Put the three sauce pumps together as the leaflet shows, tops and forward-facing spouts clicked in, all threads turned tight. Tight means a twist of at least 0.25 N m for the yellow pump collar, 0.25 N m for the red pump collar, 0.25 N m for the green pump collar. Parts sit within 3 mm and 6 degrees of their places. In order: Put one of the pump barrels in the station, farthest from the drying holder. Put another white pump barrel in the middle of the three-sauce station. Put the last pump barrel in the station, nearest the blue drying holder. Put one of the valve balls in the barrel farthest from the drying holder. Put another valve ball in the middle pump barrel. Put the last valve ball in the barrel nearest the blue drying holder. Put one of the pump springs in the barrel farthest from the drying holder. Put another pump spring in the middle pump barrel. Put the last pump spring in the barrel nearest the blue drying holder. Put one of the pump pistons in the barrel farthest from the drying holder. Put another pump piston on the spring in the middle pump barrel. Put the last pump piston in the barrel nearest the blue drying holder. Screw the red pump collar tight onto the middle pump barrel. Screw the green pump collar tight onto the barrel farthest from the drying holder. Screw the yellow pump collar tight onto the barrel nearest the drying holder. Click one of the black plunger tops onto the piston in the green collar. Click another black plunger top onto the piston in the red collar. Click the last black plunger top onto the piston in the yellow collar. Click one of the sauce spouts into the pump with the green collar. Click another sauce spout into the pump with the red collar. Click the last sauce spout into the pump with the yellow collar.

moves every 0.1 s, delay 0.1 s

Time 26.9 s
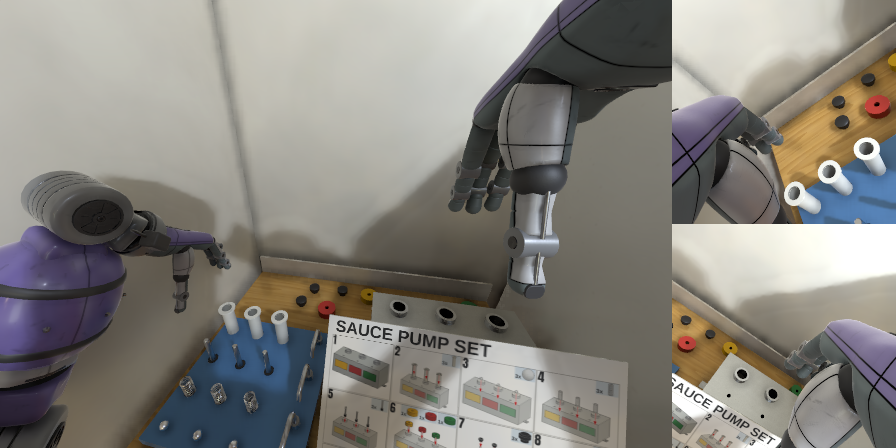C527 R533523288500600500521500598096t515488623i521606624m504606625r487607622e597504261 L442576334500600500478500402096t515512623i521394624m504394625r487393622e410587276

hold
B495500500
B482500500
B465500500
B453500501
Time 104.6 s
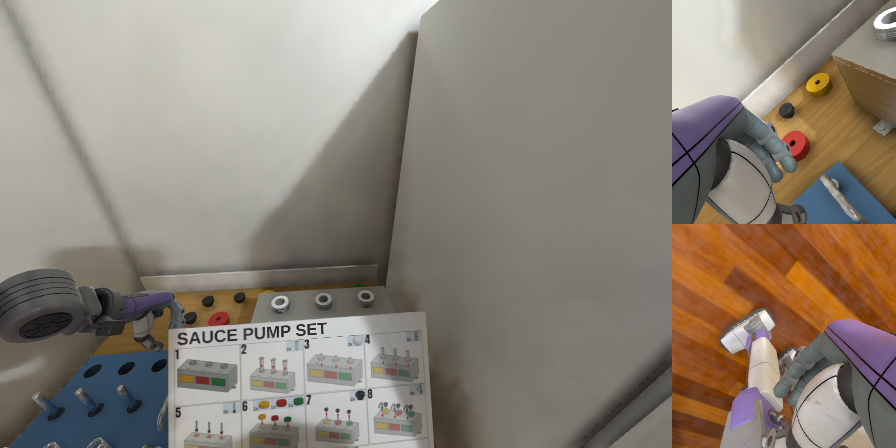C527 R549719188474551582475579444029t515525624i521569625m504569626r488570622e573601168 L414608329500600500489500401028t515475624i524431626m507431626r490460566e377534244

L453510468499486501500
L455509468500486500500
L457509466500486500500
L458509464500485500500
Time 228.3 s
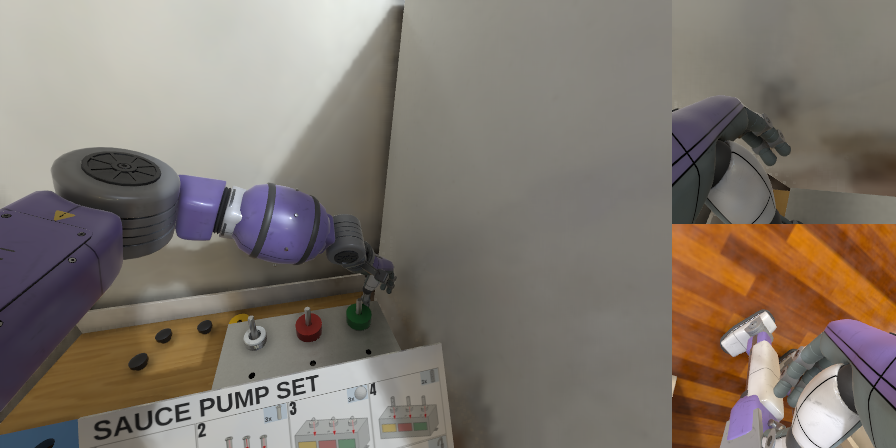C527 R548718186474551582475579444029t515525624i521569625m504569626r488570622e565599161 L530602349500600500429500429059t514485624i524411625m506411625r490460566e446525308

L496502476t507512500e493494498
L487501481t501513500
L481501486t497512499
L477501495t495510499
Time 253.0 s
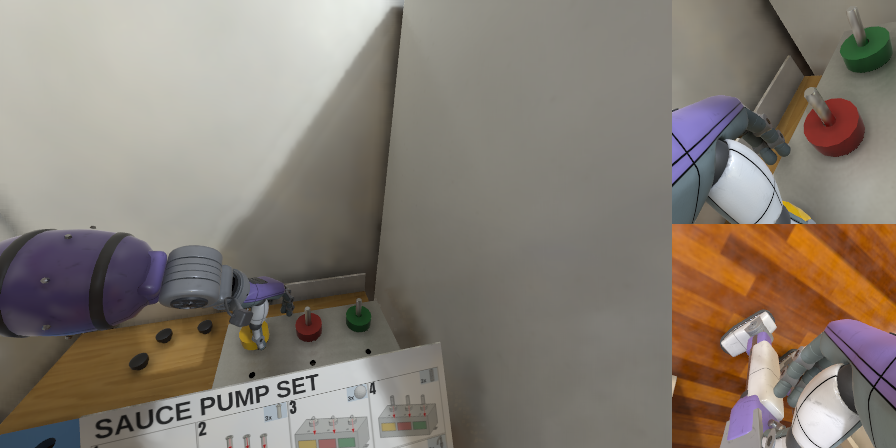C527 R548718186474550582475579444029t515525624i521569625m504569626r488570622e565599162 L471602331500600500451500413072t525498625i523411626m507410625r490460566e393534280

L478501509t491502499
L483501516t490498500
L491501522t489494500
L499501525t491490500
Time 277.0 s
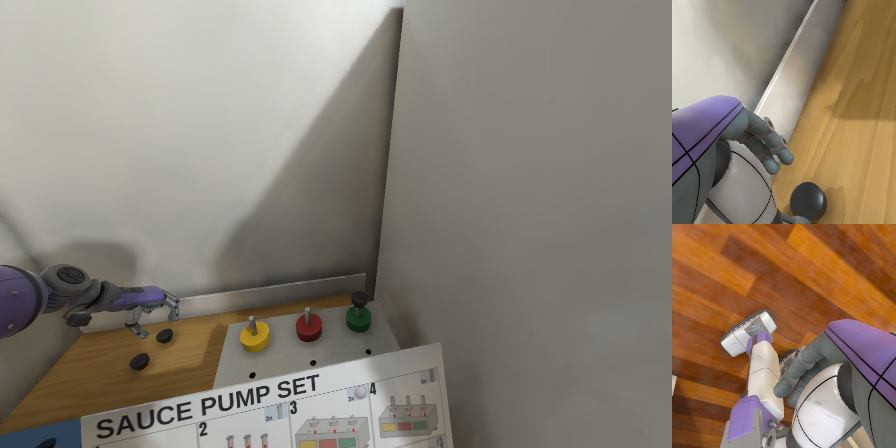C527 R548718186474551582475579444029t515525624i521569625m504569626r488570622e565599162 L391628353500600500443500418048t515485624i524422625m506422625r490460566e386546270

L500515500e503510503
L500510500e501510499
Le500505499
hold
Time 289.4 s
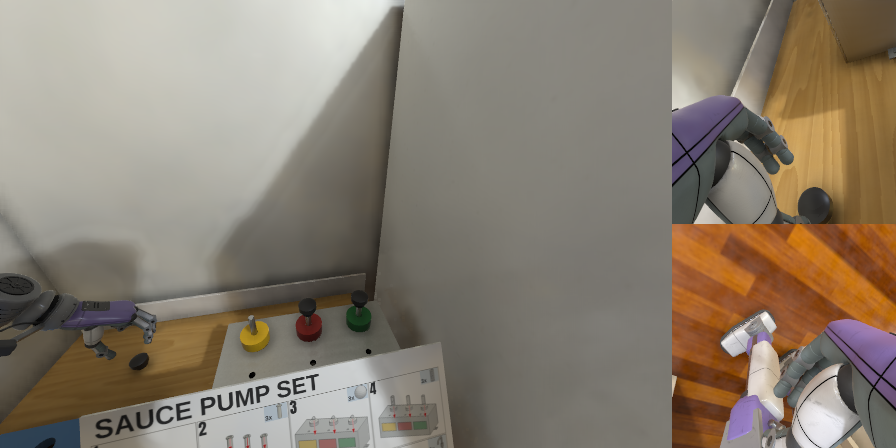C527 R548718186474551582475579444029t515525624i521569625m504569626r488570622e565599161 L387622335500600500424500435047t515484624i524422625m506422625r490460566e380544257

L500524500
L500521500
L500516500
L500509500
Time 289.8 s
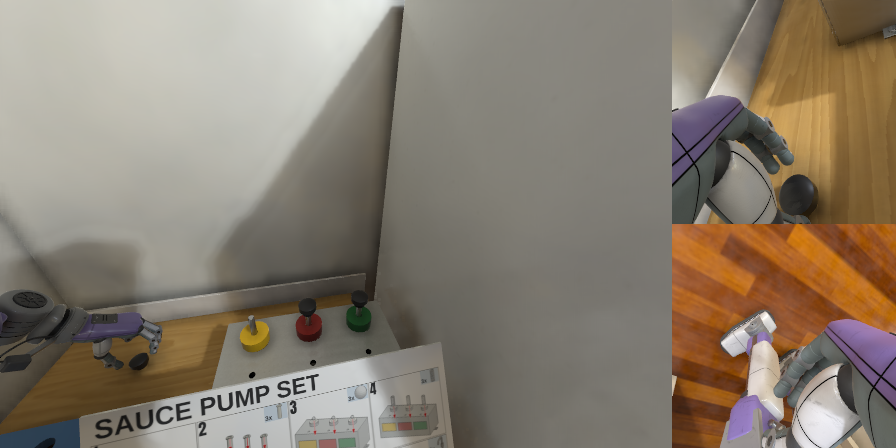C527 R548718186474551582475579444029t515525624i521569625m504569626r488570622e565599161 L387632335500600500424500435047t515484624i524422625m506422625r490460566e382547261

L500504500
L500501500
hold
hold
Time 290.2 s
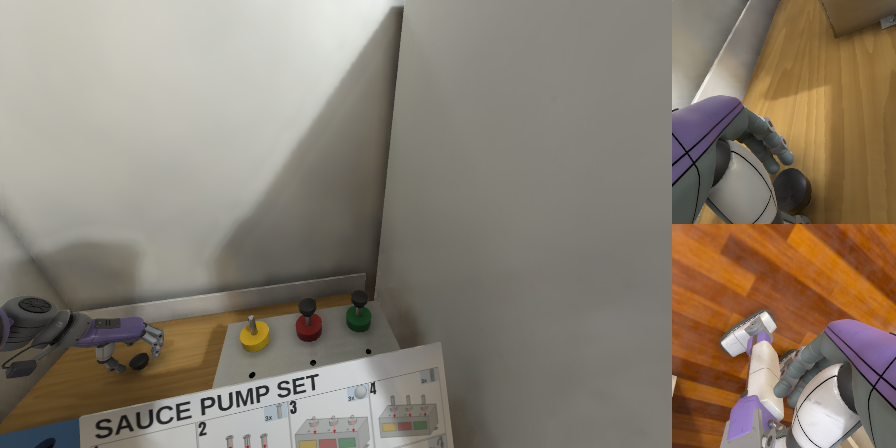C527 R548718186474551582475579444029t515525624i521569625m504569626r488570622e565599161 L387635335500600500424500435047t515484624i524422625m506422625r490460566e383548262

Lt500496500i500505500m500505500
hold
Lt500496500i500505500
Lt500496500i500504500m500504500
Li500504500m500504500
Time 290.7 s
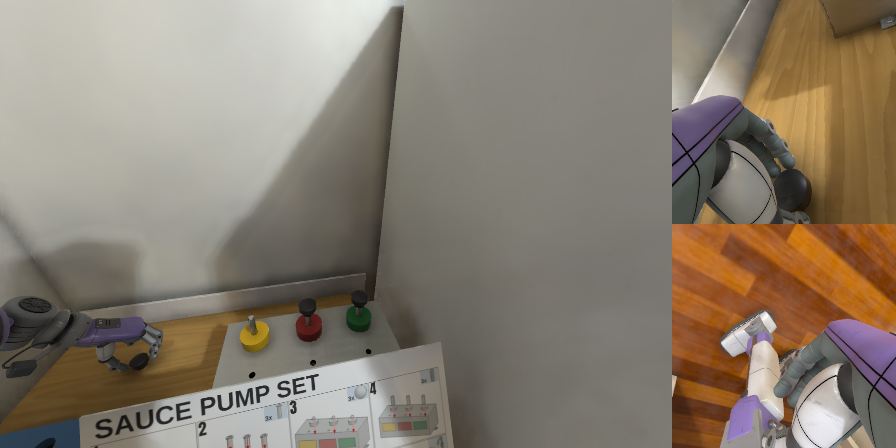C527 R548718186474551582475579444029t515525624i521569625m504569626r488570622e565599161 L387634335500600500424500435039t515481624i524427625m506427625r490460566e383548262

Lt500497500i500504500m500504500
Lt500497500i500504500m500504500
Lt500501500i500499500m500504500
Li500499500m500505500
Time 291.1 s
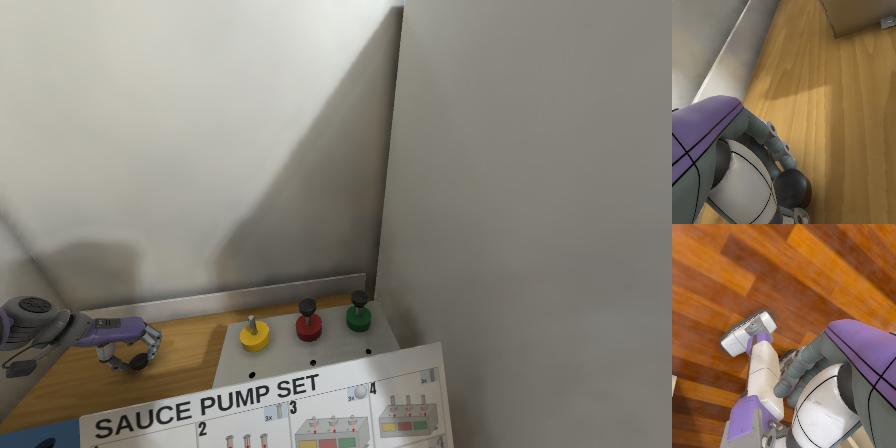C527 R548718186474551582475579444029t515525624i521569625m504569626r488570622e565599161 L387634335500600500424500435032t515478624i524431625m506431625r490460566e383548262

Lt500492499i500504499m500502499r500500499
Lt501483497i499508499m500504498r500500497
Lt501487498i499505499m500502499
L500497500t501488497i499506498m500505498r500500497
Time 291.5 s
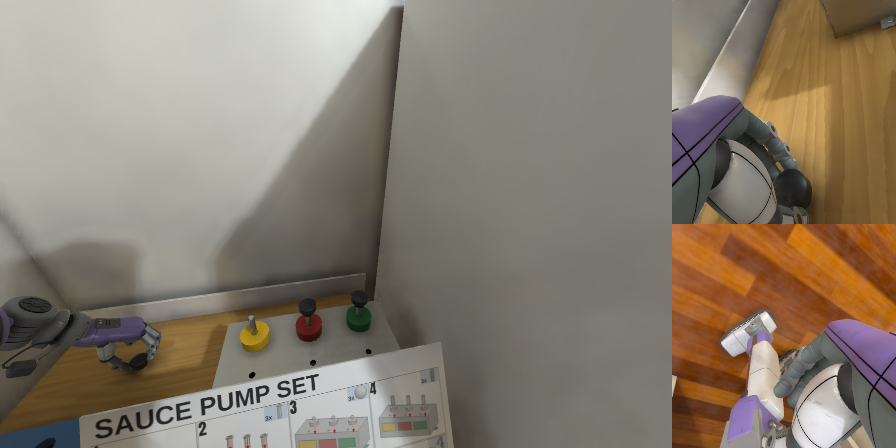C527 R548718186474551582475579444029t515525624i521569625m504569626r488570622e565599161 L387634335500600500424500435029t515477624i524432625m506432625r490460564e383548262

L500493500t501486497i499507498m500506498r500500497
L502484500t501485496i499508498m500507497
L504473500r500500497
L510465501500501500500t501484496i499508498r500500497
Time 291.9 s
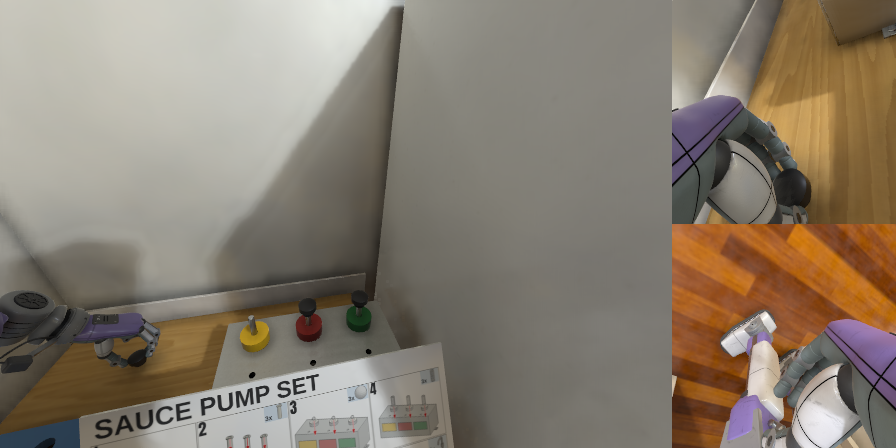C527 R548718186474551582475579444029t515525624i521569625m504569626r488570622e565599161 L388630335500600500424500435029t515476624i524432625m506432625r490460561e382546261

L518461503m500507497
L527460503500502500500i499509498m500508497r500499497
L534461504500503500500t502483496
L539464504499503499500t502481495i499510498m499509497
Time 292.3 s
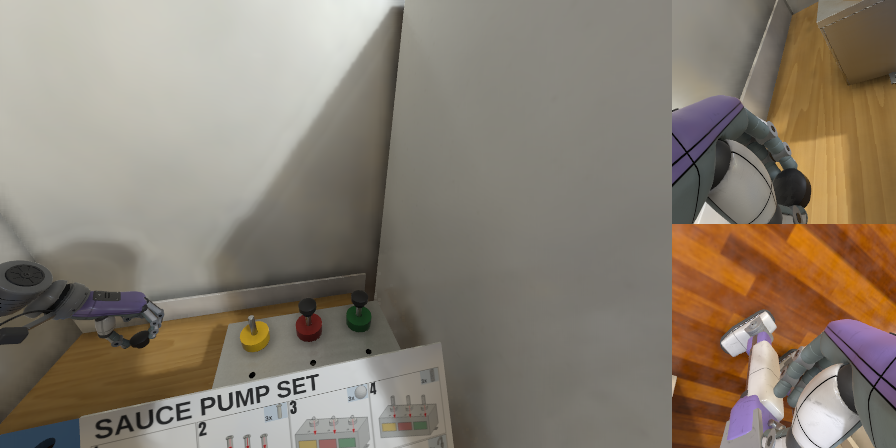C527 R548718186474551582475579444029t515525624i521569625m504569626r488570622e565599161 L396614336499600501422500437029t515476624i524432625m506432625r490459557e379543254

L543467504499503499500t502479494i498511497m499510497r500499499
L545470503500503500500r499498499
L545472502500504500500
L547473501500504499500i499511497
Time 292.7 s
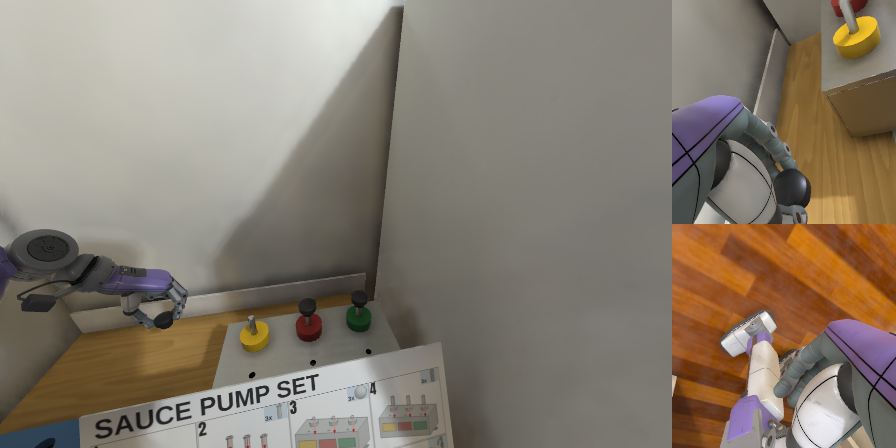C527 R548718186474551582475579444029t515525624i521569625m504569626r488570622e565599161 L414600337499600500420500440028t515476624i523432625m506433625r490457556e379541254

L549475500500504499500
L550476498500504499500
L548477497500505500500
L548477495500505500500e506495518
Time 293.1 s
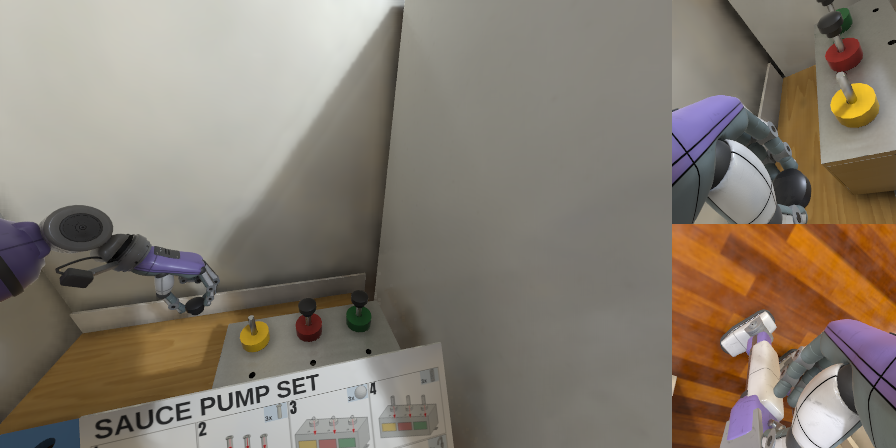C527 R548718186474551582475579444029t515525624i521569625m504569626r488570622e565599161 L434590336500600500416500445028t515476624i524433625m506433625r489457555e381541258

L547477492500506499500e506493518
L544477489500506499500e507492517
L538479488499505500500
L532480488500505500500
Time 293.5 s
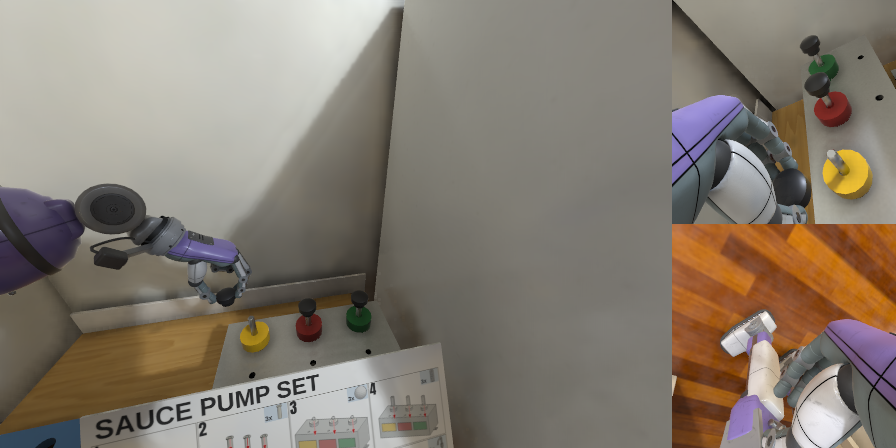C527 R548718186474550582475579444029t515525624i521569625m504569626r488570622e565599162 L453581332500600500412500452028t515476624i524433625m506433625r489457555e384538265

L524485489500504499500
L516488490500503499500
L510492493
L506495496500501500500
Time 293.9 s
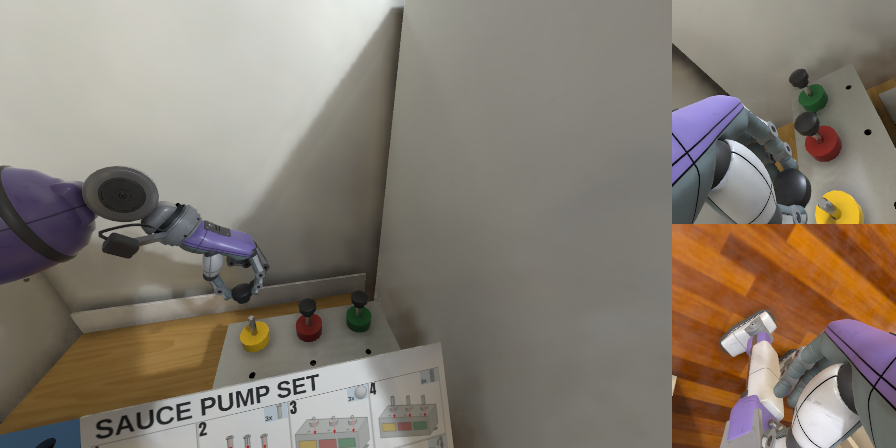C527 R548718186474551582475579444029t515525624i521569625m504569626r488570622e565599162 L462574328500600500410500457028t515476624i524433625m506433625r489457555e386537269

hold
hold
hold
L500504500
L500508500
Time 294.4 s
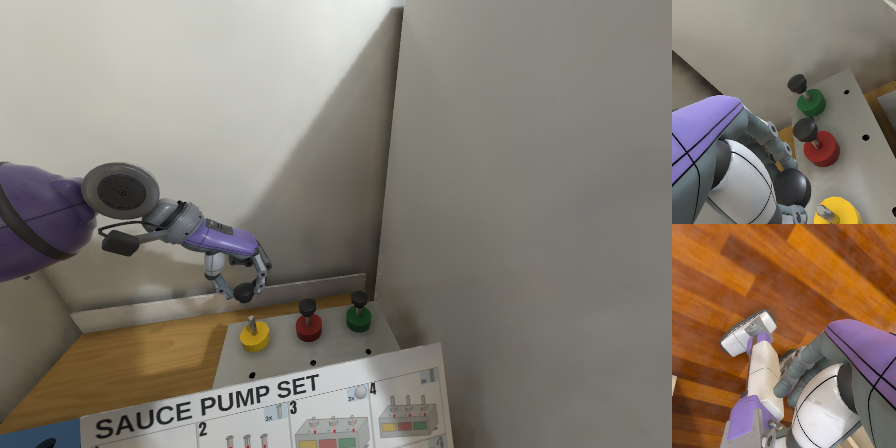C527 R548718186474551582475579444029t515525624i521569625m504569626r488570622e565599162 L463574327500600500410500457028t515476624i524433625m506433625r489457555e386536270

L500515500500500499500
L500519500
L500521499
L500518499
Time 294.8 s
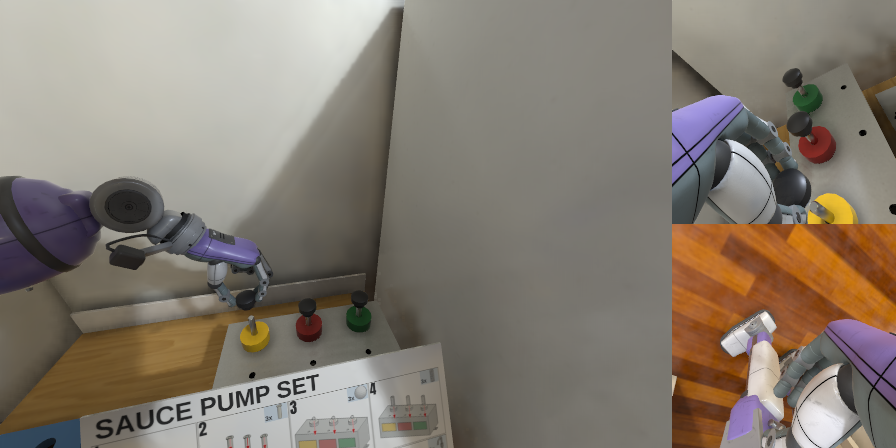C527 R548718186474551582475579444029t515525624i521569625m504569626r488570622e565599162 L463579327501600500410501457028t515476624i524433625m506433625r489457555e386538269

L500513500
L500508500
hold
L500501500
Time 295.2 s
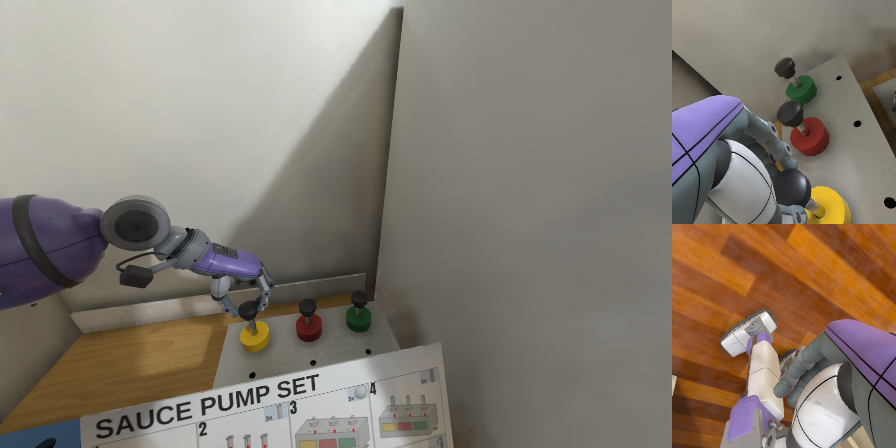C527 R548718186474551582475579444029t515525624i521569625m504569626r488570622e565599162 L463585327501600500410501457028t515476624i524433625m506433625r489457555e385539269

hold
hold
L500501500
L500502500
L500503500
